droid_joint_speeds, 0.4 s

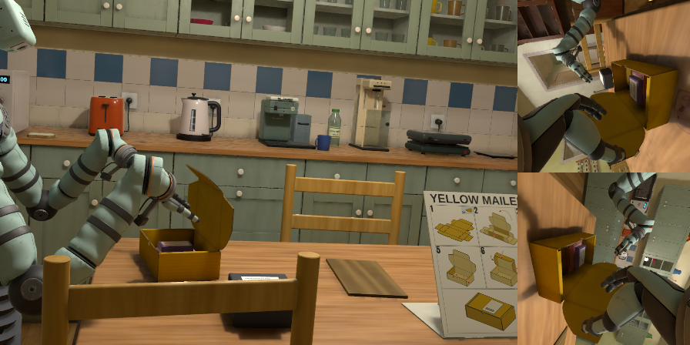R joints 35 25 8 121 93 -95 -53, 546 -170 167, 79 17 -58, -14 98 11, 59, tips 12 4 105, 18 75 105, 3 75 105. L joints 35 28 -5 128 75 -86 -40, 533 121 168, 81 -9 -59, 4 99 -10, 60, tips 12 -3 104, 18 -75 105, 3 -75 105. Torso joints 157. Base. Camera 245 -1484 460, 33 94 -14, 95 -32 8

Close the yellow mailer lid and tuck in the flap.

[0.24, 0.19, -0.06, -0.44, 0.53, -0.13, -0.27, 0.26, 0.000, 0.000, 0.000, 0.000, 0.000, 0.000, 0.000, 0.000, 0.000, 0.31, 0.19, 0.00, -0.50, 0.69, -0.05, -0.35, 0.26, 0.000, 0.000, 0.000, 0.000, 0.000, 0.000, 0.000, 0.000, 0.000, 0.000, 0.000, 0.000, 0.000]
